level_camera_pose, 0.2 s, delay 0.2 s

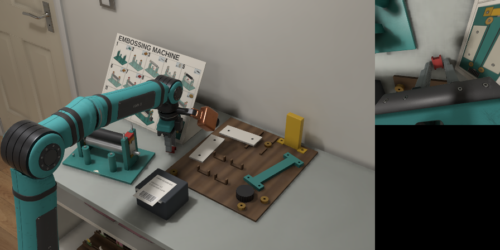R -94 1091 1418, 0 100 -1, 30 1 95, 30. Base. Camera 1117, -2 58 81, 100 3 0
R477773604500600499530501595030 B500500500

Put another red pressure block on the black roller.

R477774604
